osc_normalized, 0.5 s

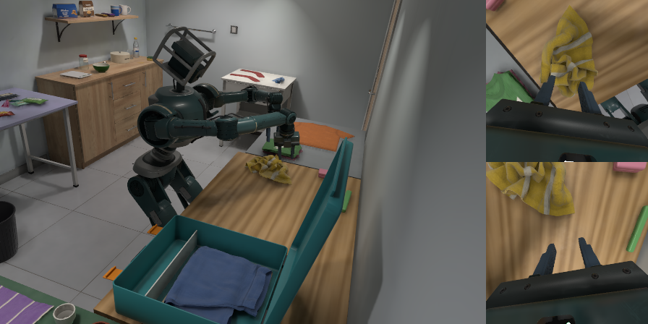R 541 69 964, 7 21 -97, 93 33 14, 44. L 426 257 956, 10 -10 -99, -71 -71 0, 45. Base. Camera 807 -1393 1646, -27 85 -45, 93 35 9

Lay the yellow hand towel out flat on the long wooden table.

[0.000, 0.000, 0.000, 0.000, 0.000, 0.000, 0.20, 0.000, 0.000, 0.000, 0.000, 0.000, 0.000, 0.18, -0.010, 0.334, 0.000]
